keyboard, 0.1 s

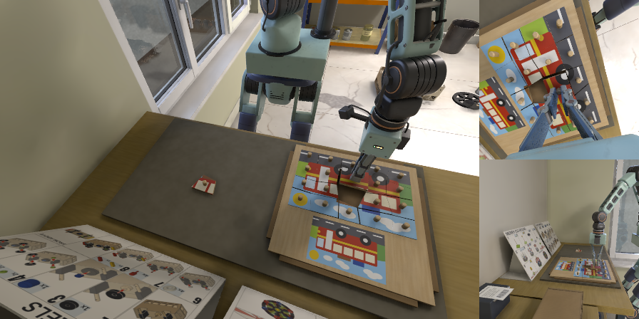R 278 513 340, 1 100 -1, 44 1 90, 11. Base. Camera 576, -6 78 62, 100 7 0

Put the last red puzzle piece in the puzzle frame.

> a1 f1 x11
